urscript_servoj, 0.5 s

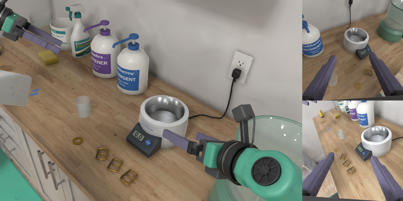R joints 42 77 -11 99 -47 80 -24, 415 -192 292, 30 83 -46, 81 -48 -33, 77. L joints 37 70 22 101 -73 97 -3, 400 271 334, 63 -57 -53, -56 -80 20, 69. Torso joints 729. Camera 58 -377 692, 61 49 -62, 67 -74 7
servoj([0.7244, 1.3480, -0.1965, 1.7244, -0.8190, 1.4030, -0.4240]) # right
rq_move(10) # right
servoj([0.6380, 1.2224, 0.3785, 1.7593, -1.2737, 1.6873, -0.0595]) # left
rq_move(35) # left
set_torso([0.729])

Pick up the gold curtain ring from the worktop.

servoj([0.7796, 1.2008, -0.3868, 1.9821, -1.0603, 1.2239, -0.3386]) # right
rq_move(26) # right
servoj([0.5106, 1.1080, 0.4427, 1.6559, -1.2103, 1.7710, 0.0648]) # left
rq_move(67) # left
